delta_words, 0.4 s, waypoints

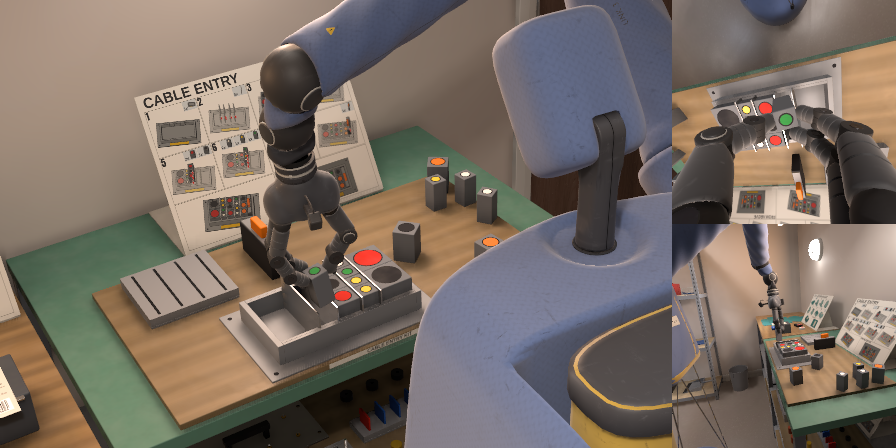R -95 939 1395, 7 99 11, -97 9 -23, 21, tips 0 -22 177, 15 24 178, -15 19 177. Camera 1972, -3 53 85, 100 7 0

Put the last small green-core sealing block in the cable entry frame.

R down 9 away 4 cw 1 tipleft 1 close 15t500503499i500495499m500500500
